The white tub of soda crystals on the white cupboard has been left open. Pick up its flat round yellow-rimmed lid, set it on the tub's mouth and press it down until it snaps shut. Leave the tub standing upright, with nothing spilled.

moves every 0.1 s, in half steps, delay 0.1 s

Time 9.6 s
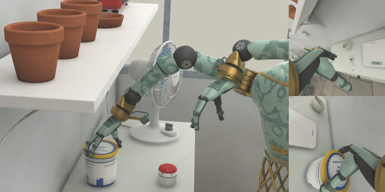C518 R472661592489599511423498436081t513480598i518597600m504600600e534582595 L544608530500600500578500563080t513510603i518411604m503411605e613559518

R504510504
R503504506
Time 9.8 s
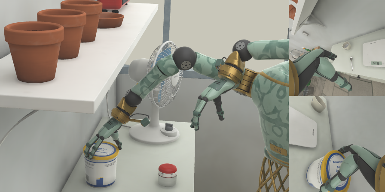C518 R472663592489599511423498437081t513480598i518597600m504600600e533583596 L544608530500600500578500563080t513510603i518411604m503411605e613559518

R500500504498500498500
R502502502496500496500t498501500m501493502
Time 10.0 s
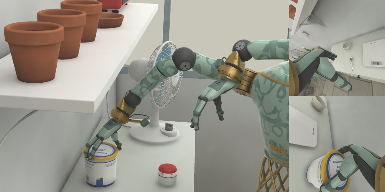C518 R472663593489599511423498436081t513480598i518597600m504600600e533583596 L544608530500600500578500563080t513510603i518411604m503411605e613559518

R504502502493500495500
R506504501493500495500t497501501i499496502m501495502
